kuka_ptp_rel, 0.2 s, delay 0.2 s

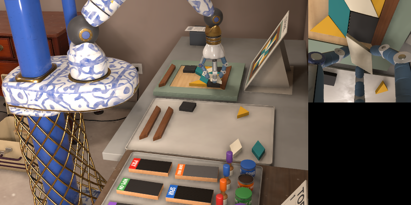R joints -34 46 -4 96 5 38 45, 489 256 875, 1 0 -100, 95 -30 1, 42, tips 0 -28 146, 27 15 147, -24 14 146. Torso joints 586. Base. Camera 718 -1303 1594, -27 84 -46, 96 27 -7

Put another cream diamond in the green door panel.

PTP_REL {A1 -4.66, A2 -0.19, A3 1.92, A4 2.02, A5 -1.82, A6 -2.05, A7 -0.66}
GRIP(27.0)
